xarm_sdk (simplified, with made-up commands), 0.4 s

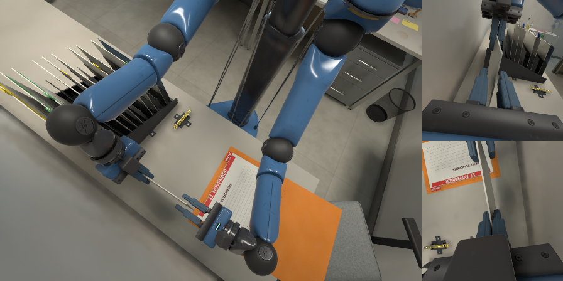R 692 106 236, -12 47 -87, 98 21 -3, 6. L 667 228 228, 19 -96 -18, -98 -20 2, 20. Base. Camera 681 260 760, -34 -19 -92, -69 71 11
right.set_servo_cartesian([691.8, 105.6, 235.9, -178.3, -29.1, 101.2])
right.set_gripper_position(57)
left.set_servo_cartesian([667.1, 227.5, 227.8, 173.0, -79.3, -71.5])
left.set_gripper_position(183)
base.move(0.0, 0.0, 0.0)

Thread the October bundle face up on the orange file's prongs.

right.set_servo_cartesian([681.7, 109.6, 246.6, -174.6, -30.4, 95.4])
right.set_gripper_position(3)
left.set_servo_cartesian([647.8, 294.2, 233.8, 171.0, -77.3, -67.5])
base.move(0.0, -0.1, 0.0)
